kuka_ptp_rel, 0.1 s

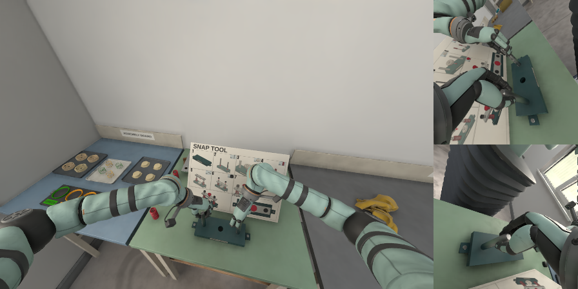R joints 36 45 -41 105 124 -105 -40, 348 -139 902, 0 0 -100, -58 82 0, 11, tips 13 27 104, 18 51 105, 3 51 105. L joints 61 39 -72 103 88 -56 3, 394 -6 903, 0 0 -100, -9 100 0, 11, tips 13 -29 104, 18 -53 106, 3 -52 105. Torso joints 312. Base. Camera 114 -13 1455, 78 -13 -61, -15 -99 1

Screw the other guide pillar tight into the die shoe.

R: PTP_REL {A1 -4.00, A2 0.69, A3 2.64, A4 3.98, A5 -7.68, A6 5.89, A7 8.23}
R: GRIP(0.0)
R: SET_middle({middle_x 0.0, middle_y -1.0, middle_z -0.3})
L: PTP_REL {A1 0.87, A2 -2.45, A3 0.97, A4 -5.33, A5 10.74, A6 -7.15, A7 -14.17}
L: GRIP(0.0)
L: SET_thumb({thumb_x -0.5, thumb_y 1.6, thumb_z 0.0})
